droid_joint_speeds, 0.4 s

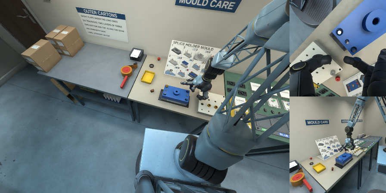R joints 17 20 5 133 -3 27 -46, 506 -100 81, 0 0 -100, 80 60 0, 33, tips 0 -29 158, 30 124 157, 0 27 160, -30 124 157. Torso joints 504. Base. Camera 7 213 788, 51 7 -86, 14 -99 0

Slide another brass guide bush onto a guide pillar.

[0.47, 0.11, -0.01, -0.01, -0.03, -0.11, -0.55, 0.78, 0.000, 0.000, 0.000, 0.000, 0.000, 0.000, 0.000, 0.000, 0.000, 0.000, 0.000, 0.000, 0.000, 0.000, 0.000, 0.000]
